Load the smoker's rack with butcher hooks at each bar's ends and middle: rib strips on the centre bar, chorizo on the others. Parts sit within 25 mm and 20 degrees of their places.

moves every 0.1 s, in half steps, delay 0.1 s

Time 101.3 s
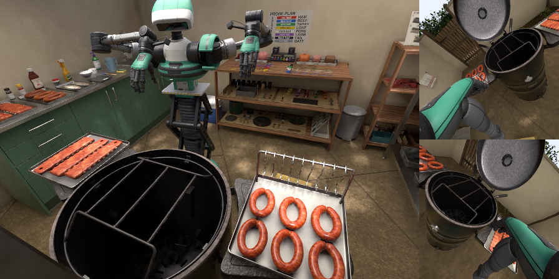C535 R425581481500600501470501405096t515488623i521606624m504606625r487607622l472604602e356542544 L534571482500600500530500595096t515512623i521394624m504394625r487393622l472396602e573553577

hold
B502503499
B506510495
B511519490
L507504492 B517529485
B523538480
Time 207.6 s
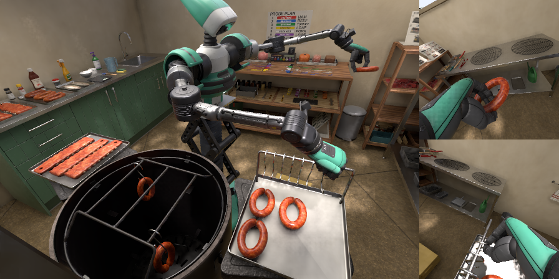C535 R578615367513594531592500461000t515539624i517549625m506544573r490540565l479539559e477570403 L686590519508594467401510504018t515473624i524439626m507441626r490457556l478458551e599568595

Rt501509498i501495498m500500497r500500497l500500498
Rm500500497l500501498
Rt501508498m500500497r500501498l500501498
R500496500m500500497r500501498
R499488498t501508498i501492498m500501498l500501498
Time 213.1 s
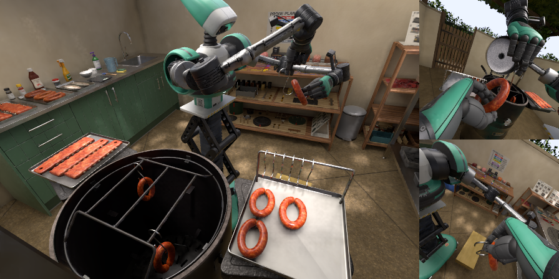C535 R571566453482598510546500589000t514542625i517551625m506546563r490543556l478542551e496552411 L587591456411544510521521596018t514473624i524440625m506441625r490457556l478458551e604589550

L481530504
L486532504t502483495
L483528503
L481520504e500504512
L481514504
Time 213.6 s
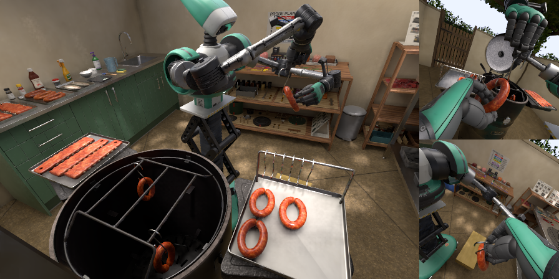C535 R571566453482598510546500589000t514542625i517551625m506546563r490543556l478542551e496552411 L581598457410543510521521596018t515473624i524440625m506441625r490457556l478458551e602593554

L488508503
hold
hold
hold
hold
Lt501487497i499507498m500507498
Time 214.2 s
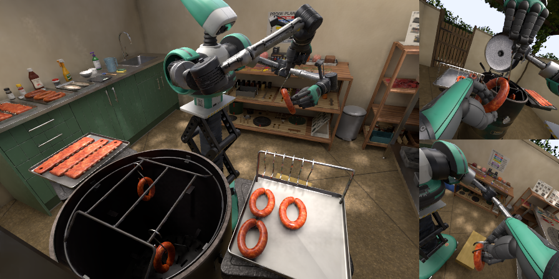C535 R571566453482598510546500589000t513543625i517551625m506546563r490543556l478542551e496552411 L579601458410543510521521596018t515473624i524440625m506441625r490457556l478458551e602593555

Lt500495499i500502499m500502499
Lt500501500i500499500m500499500
Lt500501500i500499500
Lt500502500i500498500m500498500
Lt500502500i500498500m500498500
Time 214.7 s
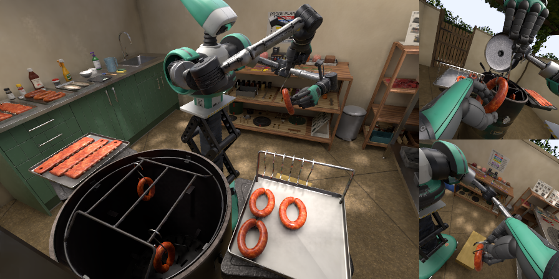C535 R571566453482598510546500589000t513543625i517551625m506546563r490543556l478542551e496552411 L579601458410543510521521596022t515476625i524438625m506439626r490457556l478458551e603593555

Lt500505500i500493500m500493500r500501501l500501501
Lt500505500i500491500m500490500r500501502
Lt500503500r500502506l501502505
Lt501499500i500497500r500501504l501501503
L502498499t501497500r500501507l501501506
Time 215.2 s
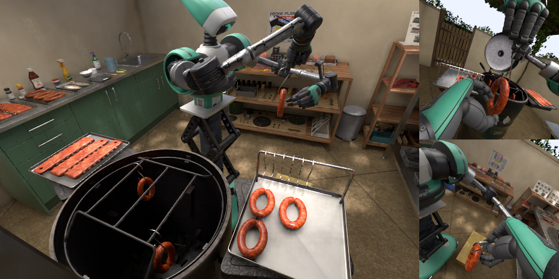C535 R571566453482598510546500589000t513543624i517551625m506546563r490543556l478542551e496552411 L579601458410543510521521596037t514481625i524429625m507429626r490459560l478460554e603593555

L515492498r500501505
L530484499502498499500l500501504
L544478505501494495500l500500502
R499498498 L552474514505490488500t500499500i500501500m500501500r500500501
R493498495500506500500 L556472533509480479500t500498500m500502500
